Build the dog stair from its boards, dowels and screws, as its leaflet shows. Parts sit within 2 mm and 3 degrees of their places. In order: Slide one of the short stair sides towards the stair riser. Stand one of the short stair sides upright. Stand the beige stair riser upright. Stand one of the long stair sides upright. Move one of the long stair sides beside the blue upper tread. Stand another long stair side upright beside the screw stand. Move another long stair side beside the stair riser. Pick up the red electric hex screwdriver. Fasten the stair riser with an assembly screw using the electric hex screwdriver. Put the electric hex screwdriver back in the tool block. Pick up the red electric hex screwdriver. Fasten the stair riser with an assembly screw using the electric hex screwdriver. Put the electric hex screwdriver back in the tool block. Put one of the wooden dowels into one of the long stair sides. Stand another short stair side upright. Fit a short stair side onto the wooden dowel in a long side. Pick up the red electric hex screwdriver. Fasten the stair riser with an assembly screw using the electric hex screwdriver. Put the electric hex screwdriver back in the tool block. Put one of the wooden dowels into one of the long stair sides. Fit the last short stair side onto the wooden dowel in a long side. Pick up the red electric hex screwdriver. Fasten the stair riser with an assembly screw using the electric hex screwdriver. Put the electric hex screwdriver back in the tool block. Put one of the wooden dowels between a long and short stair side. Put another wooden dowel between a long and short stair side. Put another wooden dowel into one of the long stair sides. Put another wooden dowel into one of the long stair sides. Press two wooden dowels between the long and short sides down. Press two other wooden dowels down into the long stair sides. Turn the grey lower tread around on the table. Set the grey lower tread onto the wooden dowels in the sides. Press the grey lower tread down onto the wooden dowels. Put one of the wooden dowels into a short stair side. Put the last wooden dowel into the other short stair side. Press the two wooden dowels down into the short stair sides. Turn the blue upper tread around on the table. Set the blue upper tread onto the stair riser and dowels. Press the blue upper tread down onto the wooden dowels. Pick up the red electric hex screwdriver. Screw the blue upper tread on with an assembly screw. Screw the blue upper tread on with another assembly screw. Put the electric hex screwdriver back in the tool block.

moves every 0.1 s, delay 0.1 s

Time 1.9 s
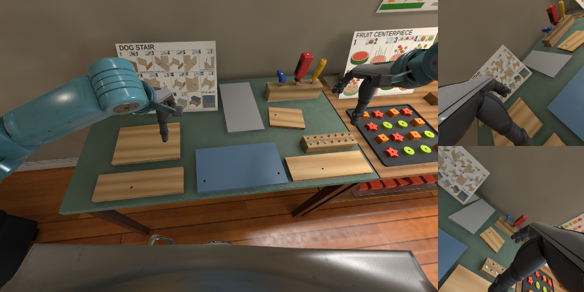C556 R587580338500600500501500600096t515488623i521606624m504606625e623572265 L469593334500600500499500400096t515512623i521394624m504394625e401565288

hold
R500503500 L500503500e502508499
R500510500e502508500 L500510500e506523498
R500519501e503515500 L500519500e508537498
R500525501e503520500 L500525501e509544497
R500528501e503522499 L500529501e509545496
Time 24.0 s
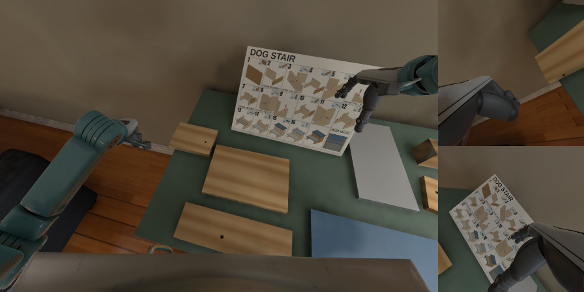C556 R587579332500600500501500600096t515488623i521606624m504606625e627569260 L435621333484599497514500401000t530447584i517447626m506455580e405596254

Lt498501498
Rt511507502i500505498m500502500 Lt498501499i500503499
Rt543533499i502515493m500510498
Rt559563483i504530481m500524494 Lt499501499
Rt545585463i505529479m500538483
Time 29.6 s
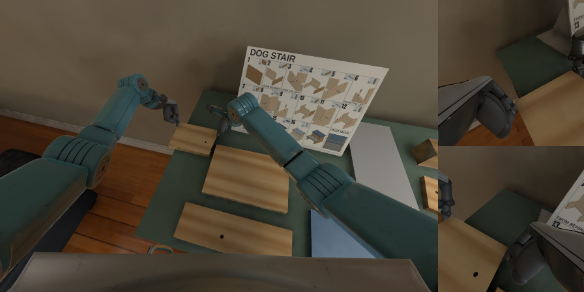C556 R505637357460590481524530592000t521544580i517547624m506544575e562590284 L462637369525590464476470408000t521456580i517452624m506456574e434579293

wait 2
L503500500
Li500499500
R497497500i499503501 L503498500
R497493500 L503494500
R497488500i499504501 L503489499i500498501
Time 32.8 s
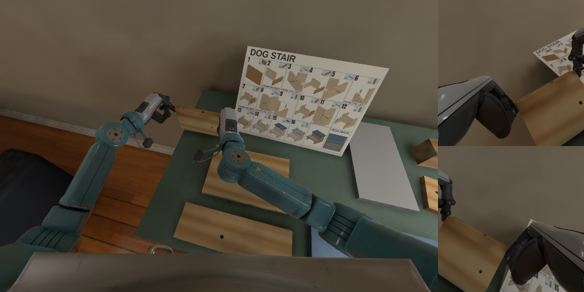C556 R507612353484571568519434573000t521544580i517549625m506544575e574602266 L464612364549571551481565427000t521456580i518454624m506456574e419603254

R496502500 L503503499i500499500
R496503500 L503504499
R497503500i500503500 L504504499
R497503499 L504503499i499498501
R497502499 L504503499i499497501
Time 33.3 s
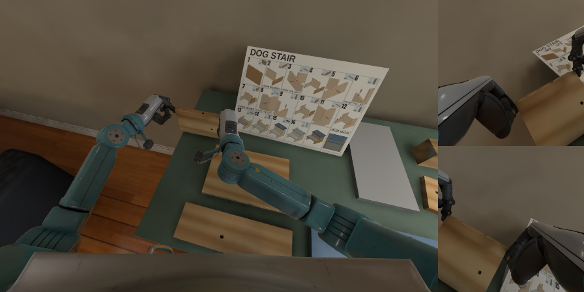C556 R507614353484571568519434573000t521544580i517548625m506544575e574603265 L464614364549571551481565427000t521456580i517453624m506456574e419603254

Li499499501
R497500500i499505501 L503501499i500501500
hold
hold
Ri499505501 Li500501500
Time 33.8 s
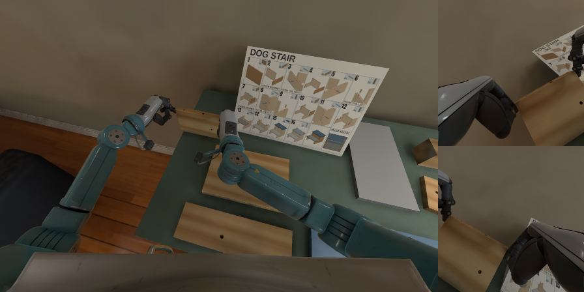C556 R507614353484571568519434573000t521544580i517549625m506544575e574603265 L464614364549571551481565427000t521456580i517452624m506456574e418603254

R501499499 L500500500
R508498497 L492499502
R514492496 L487493504
R513480497i500501500 L487480504
R509468498i500499500 L491467502i500499500
R506461498e506493511 L493460502
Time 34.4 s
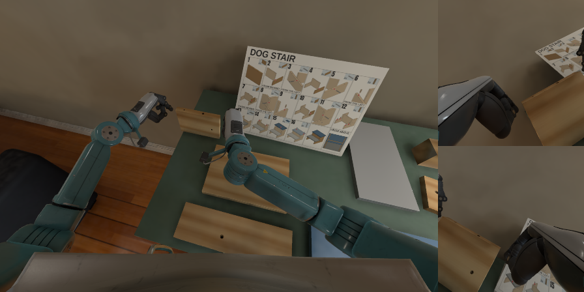C556 R511610352483571568519434573000t521544580i517549625m506544575e578602264 L460611365549571550481565427000t521456580i517453624m506456574e415601255

R505460499 L495460501
R504463499 L496463501i500501500
R503469499 L497468501i500502500
R502474499i500499500 L497474501i500501500
R502482500 L498482501i500499500
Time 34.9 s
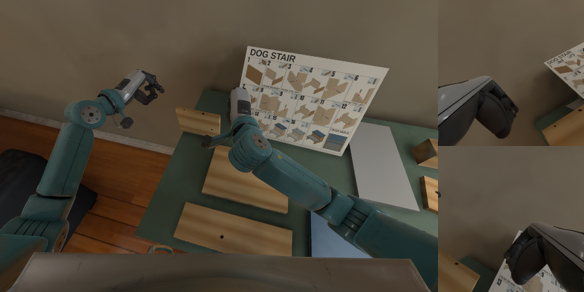C556 R513591351483571568519434573000t521544580i517549625m506544575e579599269 L457591366549571550481565427000t521456580i517453624m506456574e413598259

hold
R500498500 L500498500
hold
Li500498501
hold
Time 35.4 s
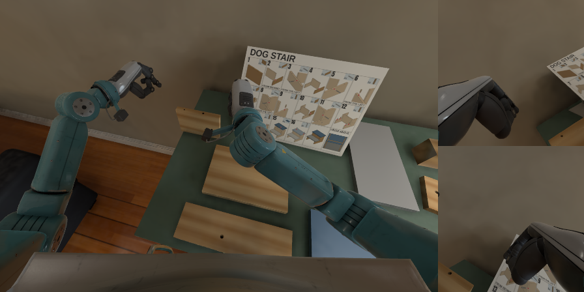C556 R514587351483571568518434573000t521544580i517547624m506544575e579599271 L457587366549571551481565427000t521456580i518454624m506456574e412597261

B493498495
B481494486
B467490475
B456487466
B447485461
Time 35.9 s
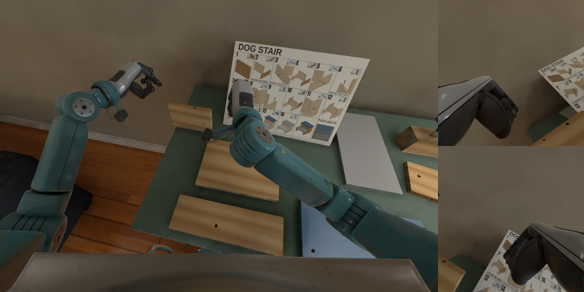C556 R514587351483571568519434573000t521544580i517547624m506544575e577599274 L457587366549571550481565427000t521456580i518452625m506456574e411597262

B443485458
B444485458
B448486461
B456487467
B468491475
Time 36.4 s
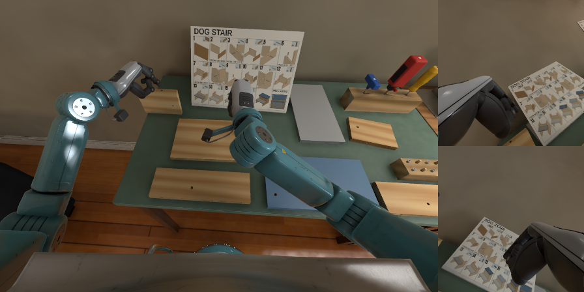C556 R514587351483571568519434573000t521544580i517547624m506544575e577599274 L457587366549571551481565427000t521456580i518452625m506456574e411597262

B482495485
hold
hold
hold
hold
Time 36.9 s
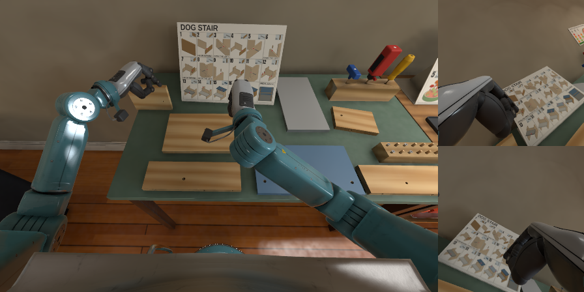C556 R514587351483571568519434573000t521544580i517547624m506544575e579599270 L457587366549571550481565427000t521456580i518452625m506456574e412597260

hold
hold
hold
R509508498497498502500 L493507495498501500500
R518517496493495504500 L484516489496502500500
R525524494490493506500 L477523485494504500500
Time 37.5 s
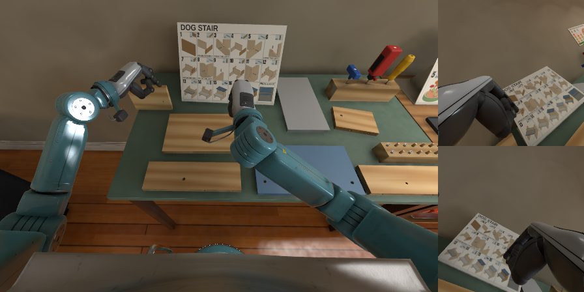C556 R516589350480573566518437575000t521544580i517547624m506544575e583599268 L455589365550572549480564426000t521456580i518452625m506456574e409597258

R528526494489493506500 L473527483493505500500
R530529494489492507500e543490483 L471531481492505500500
R532530493488492507500 L470532480492505500500
R533531493487492508500 L469532480492505500500
R532531493487492508500 L468532480492505500500
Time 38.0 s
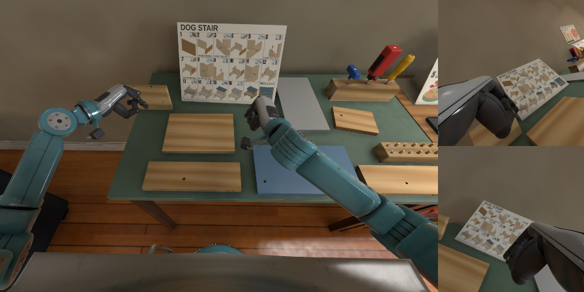C556 R530604346464581546513455588000t521544580i517547624m506544575e605593259 L441604355553577535474554420000t521456580i518452625m506456574e399593249

R531531494488492507500 L469532480492505500500
R530530494489492507500 L470530480492504500500
R529527494489492506500 L473528482492504500500
R526524495490493506500 L477524485493504500500
R521520496492495505500 L481520488495503500500
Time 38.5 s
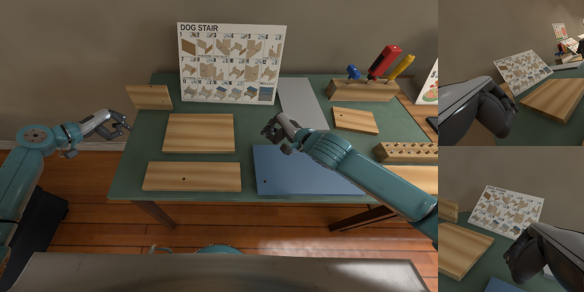C556 R545619342448583523504476597000t521544580i517547624m506544575e621582254 L426619344556581520468543416000t521456580i518452625m506456574e396592245

R517517497494496504500 L485515491496502500500
R510509498496497502500 L492509494
L497503498
hold
hold
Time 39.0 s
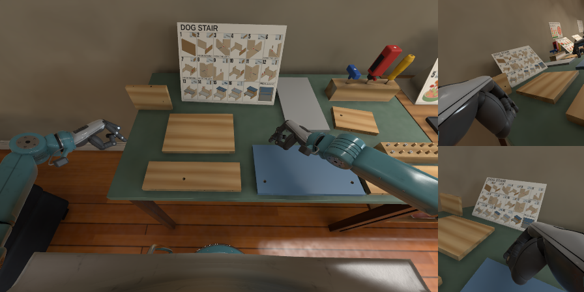C556 R551625341443581514500483599000t521544580i517547624m506544575e624577255 L421625340557581515466539415000t521456580i518452625m506456574e396591244

R500500500
R494500500 L507500501
R482500500e491509505 L518499501
R470499500e484516508 L529499500
R463498500e478520509 L536498500
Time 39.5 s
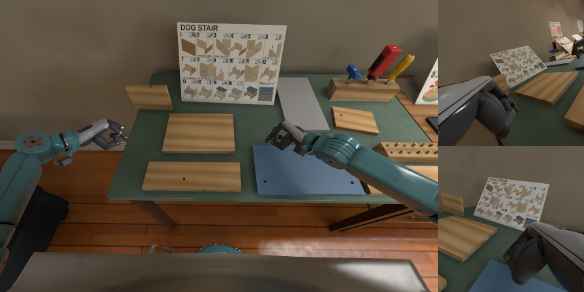C556 R546625341444581514500484599000t521544580i517547624m506544575e622579256 L425625341556581515466539415000t521456580i518452625m506456574e396592244

R461498500500501500500e476521510 L539498500
R463498500e475520510 L538498500
R467499500 L533499500
R473498500 L527498500
R482499500 L518499500
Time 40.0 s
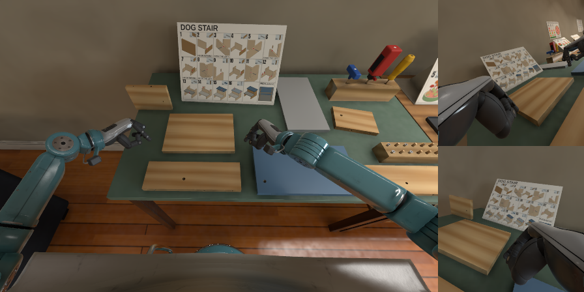C556 R528624341444581514501484599000t521544580i517547624m506544575e611589260 L444624341556581515466539415000t521456580i518452625m506456574e400595243

R491500500 L508499500
hold
R500500500 L500500500
hold
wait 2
R499511500 L501511500499500500500
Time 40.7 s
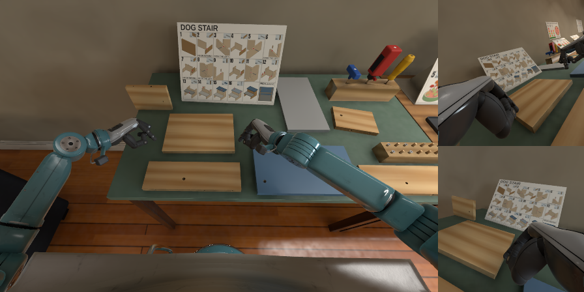C556 R524623341444581514501483599000t521544580i517547624m506544575e607591262 L447623341556581515466539415000t521456580i518452625m506456574e401596244

R498522500 L502522500
R498527500 L503526500
R498524500 L503524500
R499519500 L502519499
R498514500 L502514500
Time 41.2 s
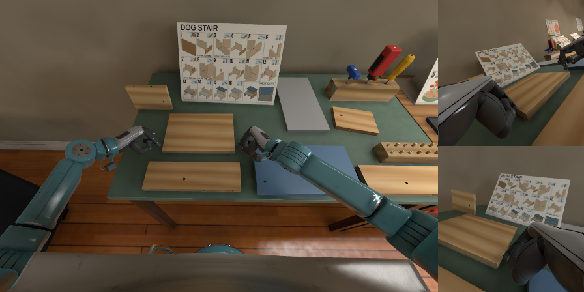C556 R523634341444581514501484599000t521544580i517547624m506544575e604594260 L448634341557581514466539414000t521456580i518452625m506456574e405598244

R496508500 L503508500
R495504500 L505504500
R494502500 L506502500
R494501500 L508501500i499499500
R493501499i500502501
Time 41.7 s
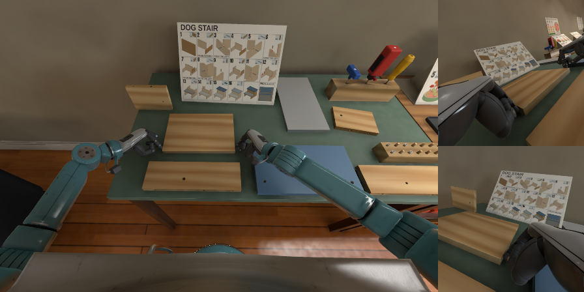C556 R522637341444582514501483599000t521544580i518546624m506544575e601596259 L449637341556582515466539414000t521456580i518454624m506456574e407600244

hold
Ri499503501 Li499497501
Ri499504501
hold
L506502497i499496501
Li499495502
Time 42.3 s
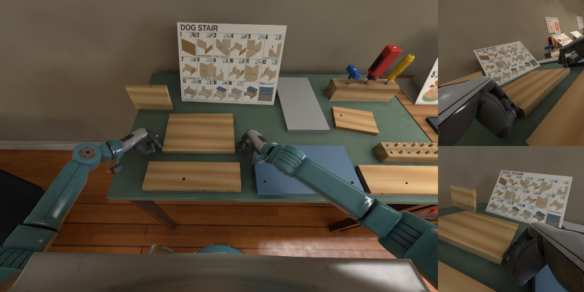C556 R522637341445582515501483599000t521544580i518546624m506544575e601596259 L450637341556582515466539414000t521456580i518456623m506456574e407600244

R493497499i499505502 L507499498
R493492499 L507494498
R493487499 L506488499i499494502
R492483499i500502501 L506484499i499493502
R492481499i500502500 L506482500500501499500i498492503
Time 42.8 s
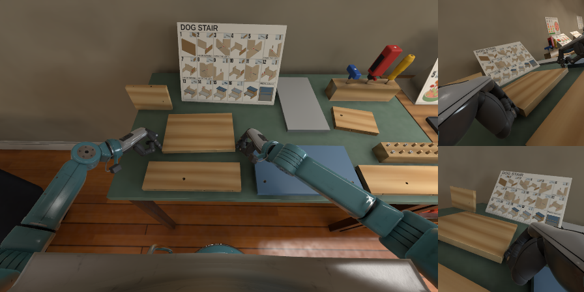C556 R522635341445582515501484599000t521544580i517551625m506544575e602596259 L450635341555582514466538414000t521456580i518457623m506456574e406599244

R493480499i500501500 L506481500
R493479499i500499500 L506479500i498491503
R493477499i500499500 L505479500i498488504
R492476499 L505477500i498487504
R492476500i501497499 L505477500i498487504
